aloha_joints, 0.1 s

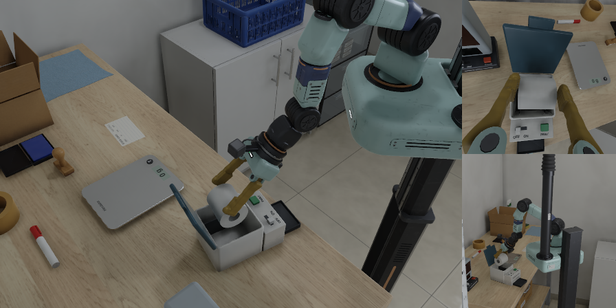R joints -38 56 119 19 -35 -3, 390 204 179, 60 23 -76, 36 -93 0, 67. Torso joints 989. Camera 344 747 796, 5 -73 -68, -100 -7 1
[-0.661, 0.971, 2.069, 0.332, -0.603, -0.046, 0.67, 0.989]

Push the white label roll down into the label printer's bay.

[-0.656, 1.044, 2.028, 0.304, -0.633, -0.027, 0.50, 0.989]
